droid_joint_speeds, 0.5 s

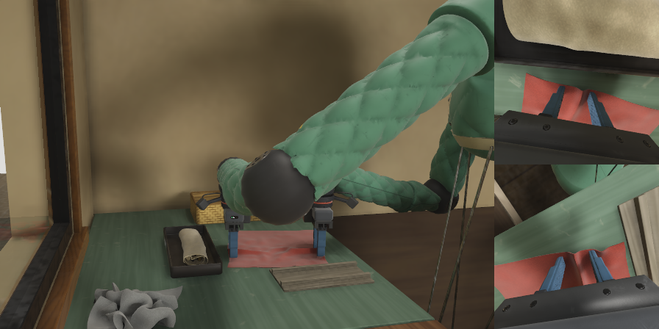R joints 11 16 -51 115 20 -108 31, 475 34 14, 0 0 -100, -45 90 0, 46. L joints 44 38 -73 100 53 -83 -91, 680 146 14, 0 0 -100, 50 -86 0, 44. Torso joints 824. Base. Camera 141 1219 467, 41 -89 -18, -91 -42 1

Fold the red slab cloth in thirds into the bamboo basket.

[0.00, 0.00, 0.00, 0.00, 0.00, 0.00, 0.00, 0.58, 0.00, 0.00, 0.00, 0.00, 0.01, 0.00, 0.00, 0.56, 0.000, 0.000, 0.000, 0.000]
